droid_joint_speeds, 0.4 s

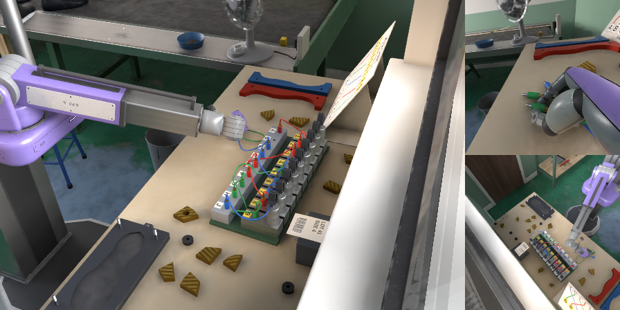R joints -19 77 196 58 -88 -48, 562 372 10, -67 26 -70, 30 95 7, 0, tips 19 36 120, 16 62 122, 6 35 85, -8 31 77, -18 31 68. Torso joints 590. Base. Camera 1187 -884 962, -34 72 -61, 92 40 -4

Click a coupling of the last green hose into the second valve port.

[0.00, -0.01, -0.001, 0.00, 0.01, -0.02, 1.00, 0.002, 0.026, -0.009, 0.003, -0.025, -0.006, 0.000, -0.005, -0.011, 0.000, -0.002, -0.010, 0.002, -0.003, -0.009, -0.001, 0.000, 0.000, 0.000]
